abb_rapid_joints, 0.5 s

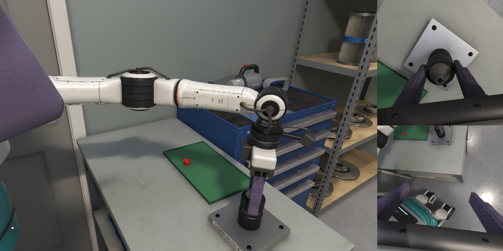R joints 154 44 -98 85 -35 103 34, 338 -159 534, 16 39 -90, 42 -86 -30, 128. L joints 87 16 -82 42 -97 93 7, 630 190 97, 0 0 -100, -32 -95 0, 58. Torso joints 386. Base. Camera 408 -280 533, 10 90 -43, 99 -9 4
T_ROB_R: MoveAbsJ [154.3,43.8,-98.2,85.1,-35.4,102.8,34.3], vmax, fine, tool0;
T_ROB_R: g_MoveTo 128.0;
T_ROB_L: MoveAbsJ [86.7,15.7,-82.0,42.4,-97.4,92.5,7.4], vmax, fine, tool0;
T_ROB_L: g_MoveTo 57.8;
Set_torso [386.4];
Set_base [0.0,0.0,0.0];

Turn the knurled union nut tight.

T_ROB_L: MoveAbsJ [87.2,16.1,-83.5,43.0,-96.0,91.9,-55.5], vmax, fine, tool0;
T_ROB_L: g_MoveTo 47.8;
Set_base [-0.2,0.0,0.0];
